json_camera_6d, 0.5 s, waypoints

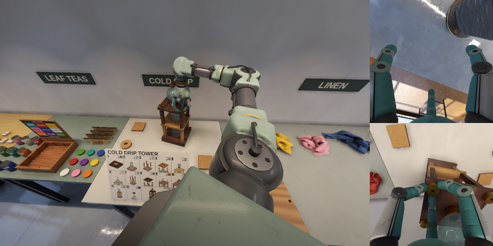R -17 -84 732, 0 73 68, -79 -42 45, 23, tips 0 -18 146, 22 9 147, -13 10 145. L -356 577 -136, 0 73 68, 55 -57 61, 142, tips 0 82 147, 71 -41 147, -71 -41 147. Base. Head -57 43. Camera 777, 0 -73 -69
{"right": {"position": [-0.017, -0.084, 0.732], "rotation": [-0.616, 0.535, -0.578, -0.787, -0.423, 0.448], "gripper": 0.023, "thumb": [0.000, -0.018, 0.146], "index": [0.022, 0.009, 0.147], "middle": [-0.013, 0.010, 0.145]}, "left": {"position": [-0.356, 0.577, -0.136], "rotation": [-0.836, -0.376, 0.400, 0.549, -0.572, 0.609], "gripper": 0.142, "thumb": [0.000, 0.082, 0.147], "index": [0.071, -0.041, 0.147], "middle": [-0.071, -0.041, 0.147]}, "base": [0.000, 0.000, 0.000], "head": [-0.991, 0.755]}

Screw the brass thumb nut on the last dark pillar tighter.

{"right": {"position": [-0.018, -0.084, 0.730], "rotation": [-0.892, 0.305, -0.334, -0.452, -0.609, 0.651], "gripper": 0.036, "thumb": [0.000, -0.026, 0.147], "index": [0.023, 0.012, 0.147], "middle": [-0.023, 0.014, 0.146]}, "left": {"position": [-0.357, 0.578, -0.136], "rotation": [-0.836, -0.376, 0.400, 0.549, -0.574, 0.608], "gripper": 0.142, "thumb": [0.000, 0.082, 0.147], "index": [0.071, -0.041, 0.147], "middle": [-0.071, -0.041, 0.147]}, "base": [0.000, 0.000, 0.000], "head": [-0.990, 0.755]}
